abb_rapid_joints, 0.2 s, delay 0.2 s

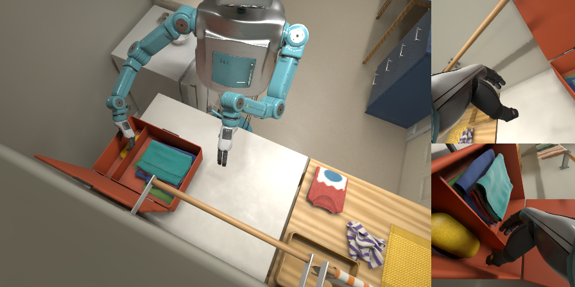R joints 17 52 -16 73 87 -41 -92, 516 -471 132, 48 -26 -84, 51 86 2, 61, tips 15 1 125, 21 76 126, 4 77 125. L joints 54 -2 -37 96 -2 -104 40, 557 40 377, 17 1 -98, -98 -9 -17, 65, tips 15 -7 124, 21 -87 125, 4 -87 125. Torso joints 438. Base. Camera 917 75 1278, -40 -7 -91, -21 98 2
T_ROB_R: MoveAbsJ [16.6,52.2,-15.9,73.1,87.5,-40.7,-92.1], vmax, fine, tool0;
T_ROB_R: g_MoveTo 60.8;
T_ROB_R: Set_thumb [15.5,0.7,124.7];
T_ROB_R: Set_index [21.3,76.4,125.7];
T_ROB_R: Set_middle [4.3,76.6,125.3];
T_ROB_L: MoveAbsJ [54.4,-2.5,-36.9,95.9,-2.1,-103.6,40.3], vmax, fine, tool0;
T_ROB_L: g_MoveTo 65.3;
T_ROB_L: Set_thumb [15.2,-6.6,124.0];
T_ROB_L: Set_index [21.0,-86.8,125.2];
T_ROB_L: Set_middle [4.1,-86.9,125.3];
Set_torso [438.1];
Set_base [0.0,0.0,0.0];

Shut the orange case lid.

T_ROB_R: MoveAbsJ [15.5,58.2,-14.5,82.0,85.6,-42.9,-82.2], vmax, fine, tool0;
T_ROB_R: g_MoveTo 60.2;
T_ROB_R: Set_thumb [15.3,0.8,124.7];
T_ROB_R: Set_index [21.4,76.9,126.0];
T_ROB_R: Set_middle [4.2,76.5,125.4];
T_ROB_L: Set_thumb [15.1,-6.7,123.9];
T_ROB_L: Set_index [21.1,-86.8,125.3];
T_ROB_L: Set_middle [4.1,-87.5,124.9];
